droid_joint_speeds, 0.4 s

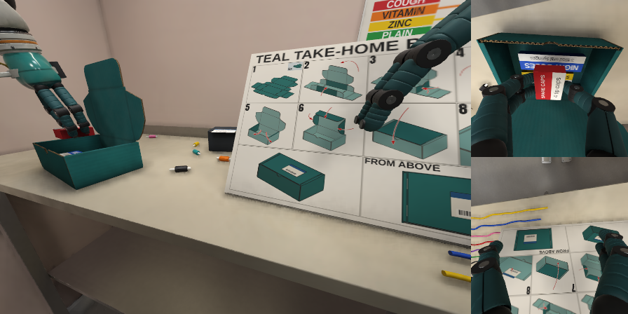R joints 125 66 -87 127 103 -78 -3, 389 -111 148, 13 1 -99, 1 100 1, 126, tips 0 -83 141, 12 82 142, -12 81 142. L joints 45 127 -48 107 -58 52 82, 393 529 108, 24 -3 -97, 14 99 0, 39, tips 0 28 146, 12 -29 146, -12 -28 146. Torso joints 440. Base. Head 22 19. Camera 191 35 162, 88 35 -32, 37 -93 0

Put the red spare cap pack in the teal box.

[0.00, 0.00, 0.00, 0.01, 0.00, 0.00, 0.00, 0.06, 0.000, 0.025, 0.008, 0.000, -0.039, 0.008, 0.000, -0.040, 0.007, -0.13, -0.47, 0.34, -0.24, -0.42, 0.21, 0.28, 0.81, 0.000, 0.000, 0.000, 0.000, 0.000, 0.000, 0.000, 0.000, 0.000, 0.000, 0.000, 0.000, 0.000, 0.00, 0.00]
